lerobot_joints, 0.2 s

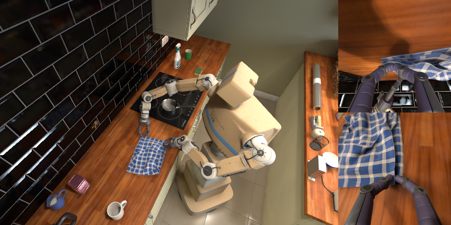R joints 55 39 -57 52 -60 10 130, 517 -285 933, 30 58 -76, 79 -60 -14, 2, tips 0 -10 148, 0 9 148. L joints 47 -8 -88 74 -20 -48 -18, 382 -170 926, 47 -52 -72, 74 67 0, 0, tips 0 3 144, 0 -7 146. Torso joints 630. Camera 625 515 2165, -24 -60 -77, -94 34 3
{"right_j1.pos": 55.2, "right_j2.pos": 39.4, "right_j3.pos": -57.0, "right_j4.pos": 52.1, "right_j5.pos": -60.3, "right_j6.pos": 9.9, "right_j7.pos": 129.7, "right_grip.pos": 2, "right_thumb_x.pos": 0.0, "right_thumb_y.pos": -10.1, "right_thumb_z.pos": 148.0, "right_index_x.pos": 0.0, "right_index_y.pos": 8.7, "right_index_z.pos": 148.3, "left_j1.pos": 47.4, "left_j2.pos": -7.8, "left_j3.pos": -87.8, "left_j4.pos": 73.9, "left_j5.pos": -19.6, "left_j6.pos": -48.4, "left_j7.pos": -18.0, "left_grip.pos": 0, "left_thumb_x.pos": 0.0, "left_thumb_y.pos": 3.2, "left_thumb_z.pos": 144.5, "left_index_x.pos": 0.0, "left_index_y.pos": -6.5, "left_index_z.pos": 145.7, "t1.pos": 630.0}

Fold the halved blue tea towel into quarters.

{"right_j1.pos": 55.8, "right_j2.pos": 39.2, "right_j3.pos": -57.3, "right_j4.pos": 51.2, "right_j5.pos": -60.3, "right_j6.pos": 10.2, "right_j7.pos": 129.3, "right_grip.pos": 0, "right_thumb_x.pos": 0.0, "right_thumb_y.pos": -1.6, "right_thumb_z.pos": 144.9, "right_index_x.pos": 0.0, "right_index_y.pos": 0.8, "right_index_z.pos": 145.1, "left_j1.pos": 47.3, "left_j2.pos": -7.8, "left_j3.pos": -87.9, "left_j4.pos": 73.7, "left_j5.pos": -19.7, "left_j6.pos": -48.2, "left_j7.pos": -18.0, "left_grip.pos": 0, "left_thumb_x.pos": 0.0, "left_thumb_y.pos": -19.3, "left_thumb_z.pos": 130.6, "left_index_x.pos": 0.0, "left_index_y.pos": 26.9, "left_index_z.pos": 123.0, "t1.pos": 629.9}
